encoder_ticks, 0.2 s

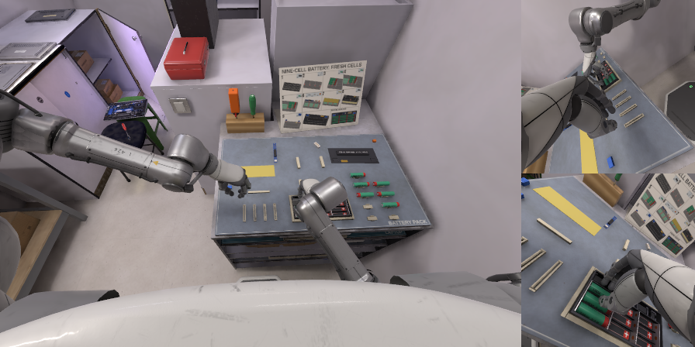R joints -5 14 -30 120 -5 -83 31, 446 -184 48, -14 0 -99, 99 0 -14, 20, tips 16 32 134, 26 69 135, 7 68 134, -11 45 65. L joints 73 54 -109 126 51 -22 12, 444 68 147, 0 0 -100, 2 100 0, 12, tips 16 -36 134, 25 -65 135, 6 -65 135, -11 -44 71. Torso joints 915. Base. Camera 125 -3 751, 55 -2 -84, -4 -100 0
1988,2206,1710,3411,1987,1100,2402,20,16,32,134,26,69,135,7,68,134,-11,45,65,2880,2664,807,3485,2623,1799,2187,12,16,-36,134,25,-65,135,6,-65,135,-11,-44,71,915,0,0,2048

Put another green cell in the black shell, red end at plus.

1990,2217,1724,3445,2002,1075,2393,21,15,32,134,26,69,135,7,70,135,-11,44,69,2880,2664,808,3485,2622,1798,2187,12,16,-37,133,25,-64,135,6,-65,135,-11,-44,70,915,0,0,2048
